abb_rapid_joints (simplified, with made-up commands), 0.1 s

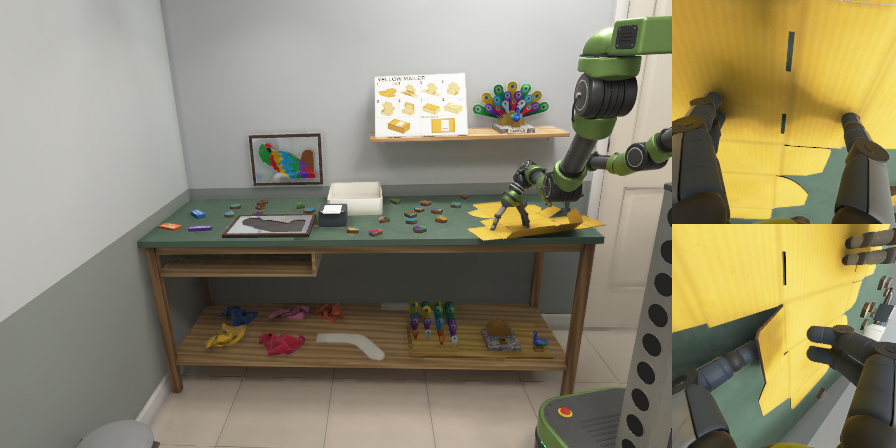R joints 0 42 40 4 -78 -92, 707 -122 31, 4 69 -72, -7 73 68, 44, tips 0 -31 129, 12 30 130, -12 30 130. L joints -17 29 63 -39 -101 -76, 620 126 16, 3 -1 -100, 0 100 -1, 126, tips 0 75 145, 12 -74 146, -12 -74 147. Torso joints 636. Base. Camera -1051 1170 703, 93 -17 -33, -20 -98 -4
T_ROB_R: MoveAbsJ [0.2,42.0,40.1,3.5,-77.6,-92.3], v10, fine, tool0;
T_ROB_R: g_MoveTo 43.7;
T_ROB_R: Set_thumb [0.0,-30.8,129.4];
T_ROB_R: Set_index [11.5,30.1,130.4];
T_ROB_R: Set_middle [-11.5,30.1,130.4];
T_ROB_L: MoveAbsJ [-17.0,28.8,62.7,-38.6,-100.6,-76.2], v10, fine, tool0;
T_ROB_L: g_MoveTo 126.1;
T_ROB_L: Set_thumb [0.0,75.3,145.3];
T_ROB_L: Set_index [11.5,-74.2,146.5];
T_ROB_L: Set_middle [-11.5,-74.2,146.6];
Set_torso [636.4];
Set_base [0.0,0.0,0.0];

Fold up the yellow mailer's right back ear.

T_ROB_R: MoveAbsJ [-1.1,40.3,45.7,7.3,-79.9,-91.4], v300, fine, tool0;
T_ROB_R: g_MoveTo 44.4;
T_ROB_R: Set_thumb [0.0,-31.1,129.3];
T_ROB_R: Set_index [11.5,29.7,130.0];
T_ROB_R: Set_middle [-11.5,29.7,130.0];
T_ROB_L: MoveAbsJ [-17.0,28.5,60.4,-38.2,-98.2,-75.6], v100, fine, tool0;
T_ROB_L: g_MoveTo 117.6;
T_ROB_L: Set_thumb [0.0,55.3,152.0];
T_ROB_L: Set_index [11.5,-44.2,153.5];
T_ROB_L: Set_middle [-11.5,-73.0,146.5];
Set_torso [635.2];
Set_base [-0.1,-0.1,0.0];
